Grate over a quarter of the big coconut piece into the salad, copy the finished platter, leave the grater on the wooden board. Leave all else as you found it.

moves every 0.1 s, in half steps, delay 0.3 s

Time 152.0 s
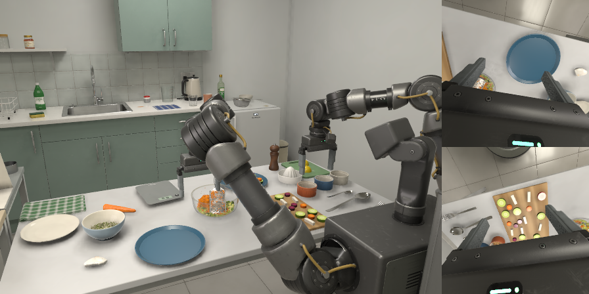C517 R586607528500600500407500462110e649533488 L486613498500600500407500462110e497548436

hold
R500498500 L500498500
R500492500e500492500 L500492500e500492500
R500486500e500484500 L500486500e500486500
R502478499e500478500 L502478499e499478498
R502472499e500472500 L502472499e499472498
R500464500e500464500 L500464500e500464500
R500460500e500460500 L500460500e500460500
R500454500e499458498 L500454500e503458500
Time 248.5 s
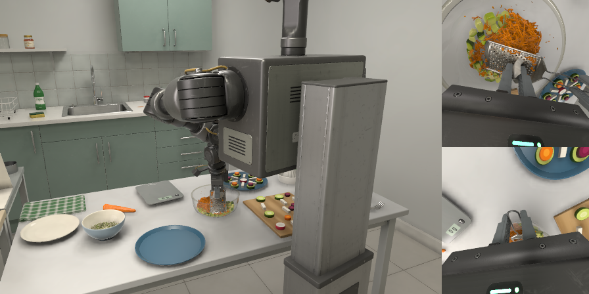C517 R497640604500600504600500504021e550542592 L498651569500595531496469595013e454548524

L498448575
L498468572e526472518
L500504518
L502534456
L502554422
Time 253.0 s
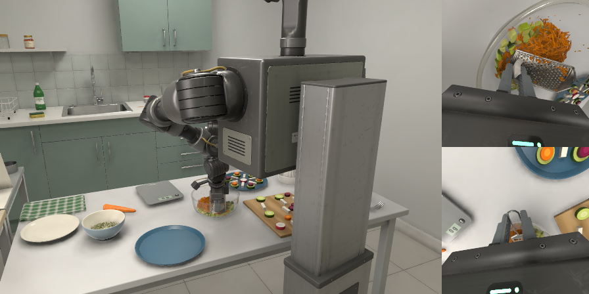C517 R497640604500600504600500505021e550542592 L498658559500595531496469595013e451553521

hold
hold
hold
hold
hold
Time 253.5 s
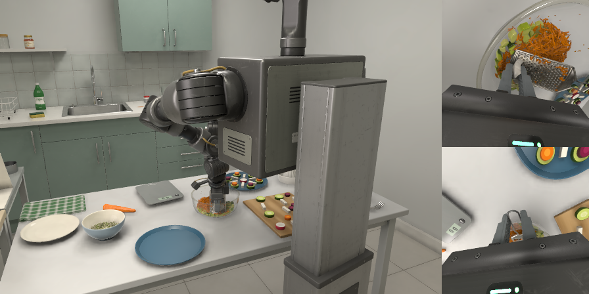C517 R497640604500600504600500505021e550542591 L498658559500595531496469595013e451553521

hold
hold
hold
hold
hold
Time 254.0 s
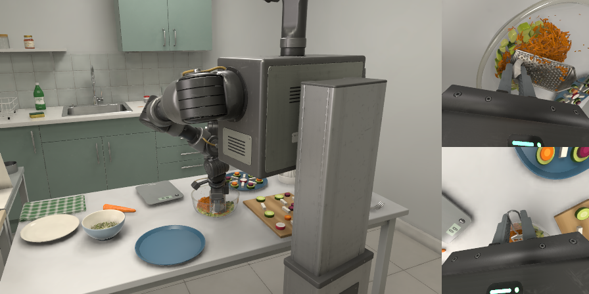C517 R497640604500600504600500505021e550542591 L498658559500595531496469595013e451553521

hold
hold
hold
hold
hold
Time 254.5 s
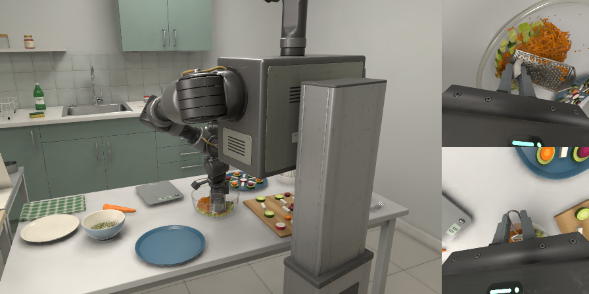C517 R497640604500600504600500505021e550542591 L498658559500595531496469595013e451553521

hold
hold
hold
hold
hold
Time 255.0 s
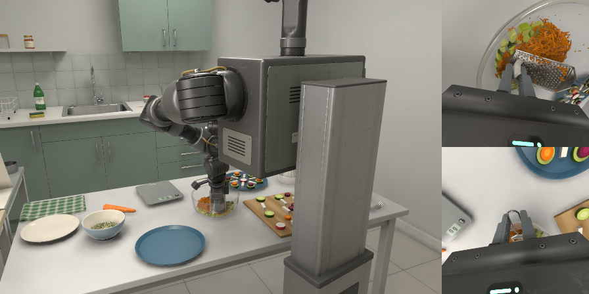C517 R497640604500600504600500505021e550542591 L498658559500595531496469595013e451553521

hold
hold
hold
hold
hold
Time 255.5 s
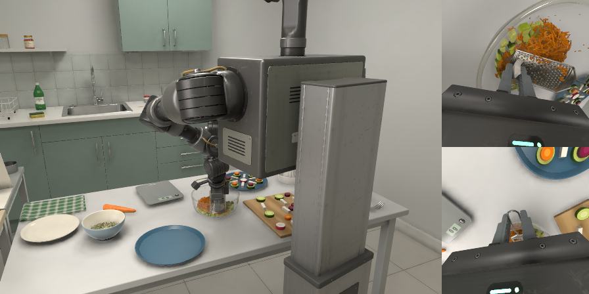C517 R497640604500600504600500505021e550542591 L498658559500595531496469595013e451553521

hold
hold
hold
hold
hold
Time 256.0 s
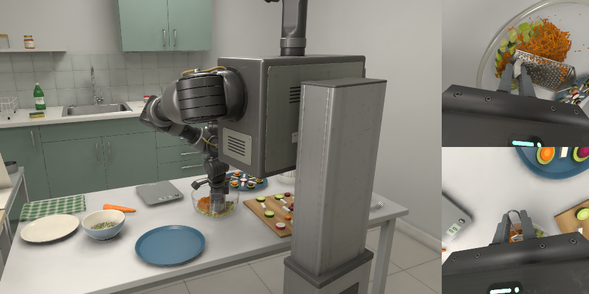C517 R497640604500600504600500505021e550542591 L498658559500595531496469595013e451553521

hold
hold
hold
hold
hold
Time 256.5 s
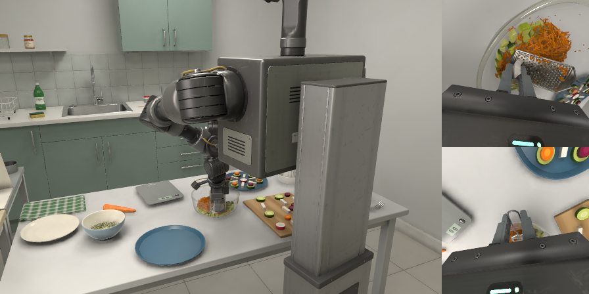C517 R497640604500600504600500505021e550542591 L498658559500595531496469595013e451553521

hold
hold
hold
hold
hold
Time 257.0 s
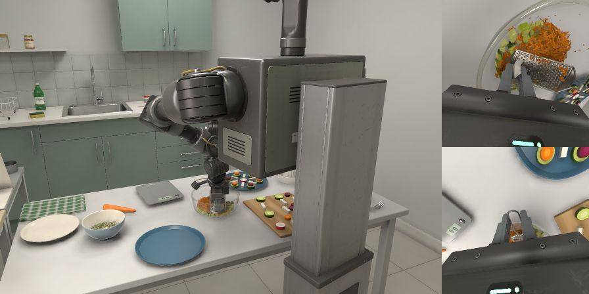C517 R497640604500600504600500505021e550542591 L498658559500595531496469595013e451553521

hold
hold
hold
hold
R500502500 L500464494
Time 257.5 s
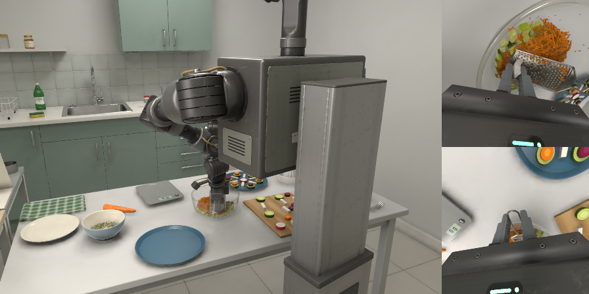C517 R497640604500600504600500505021e550542591 L498658559500595531496469595013e451553521

R501504502500500500523 L501426489
L498402488e487424509
R500494500 L494400490499498498500e484416506
R500464500 L489420496496488493500
R499436498501498502500 L484448503496478485500
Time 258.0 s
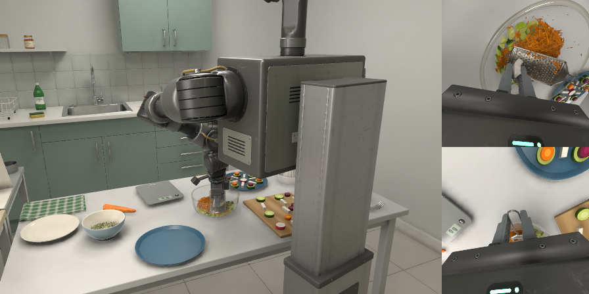C517 R497640604500600503600500505021e550542591 L498651558500595531496469595013e449548521

R493434495500490506500 L481470508496474480500
R489448491499482511504 L478478514496472477500
R488466489500476516500 L476482515495470475500
R487478488498472520500 L475484516493470477500
R487486488500472521500 L475484516492472478500
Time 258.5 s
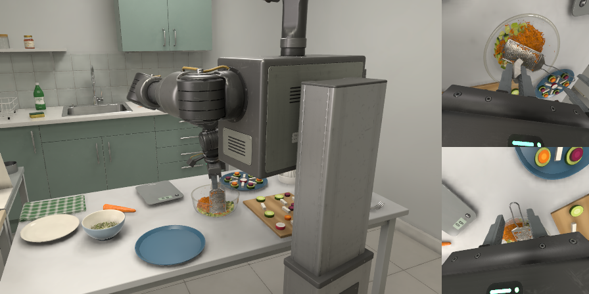C517 R496630604498600504600502508044e552535594 L495632557505596529481472594013e442534519

R487486488500472521504 L477484517492472478500
R486486486500470521500 L476484515492470478500
R484486485503470521500 L473484515492470478500
R484486485505472522500e534494513 L475484516490472479500
R486486486507472523504 L476484515488472479500
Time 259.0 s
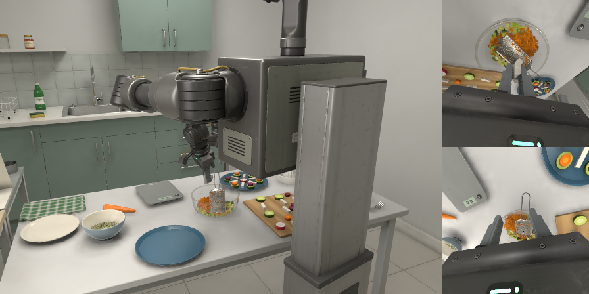C517 R493624600480598501593518532052e563532600 L488628562517595526451485586013e431535511

R487486488507472523500 L476482515488472479500
R488488486505472522500 L476484515488472479500
R486484486507474523500 L475484516486472480500e488496486
R484484485509474523505 L473484515486472480500
R486484486512474524500 L473482515484472482500
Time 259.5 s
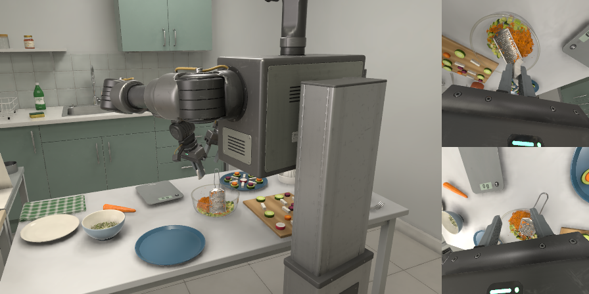C517 R489620597461592498576534556056e572531603 L482623566530593523429506570013e425537505

R487486488512476524500 L476482515484474482500
R486484486511476525500 L476482515483474480500
R487484485512476524504 L475484516482474481500
R487484485514478522500 L472482516482474481500
R487484488515478524500 L471480519482474481500
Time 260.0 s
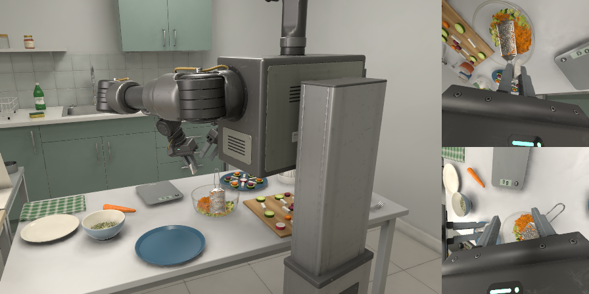C517 R485616593443582494551541575061e581534605 L475619570541589519416528547013e423537503

R487482488516478525500 L472482516480474483500
R488484486516480525503 L478484514479474484500
R486482483516480525500 L479484512479476484500
R486480483516480525500 L479484512479476484500
R487482485519482526500 L478484514479478484500
